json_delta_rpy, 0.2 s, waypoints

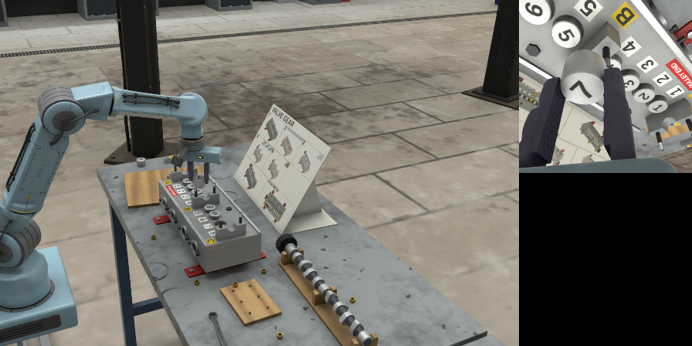R 542 -80 216, -1 0 -100, -84 54 1, 31. Base. Camera 71 -1447 922, 40 81 -43, 90 -44 1

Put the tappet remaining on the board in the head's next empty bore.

{"arm": {"position": {"x": 12.6, "y": -53.9, "z": -23.0}, "rotation": {"roll": -0.3, "pitch": -0.4, "yaw": 1.5}, "grip": 0.00}, "base": {"forward": 0.0, "left": 0.1, "turn_left": 0.0}}
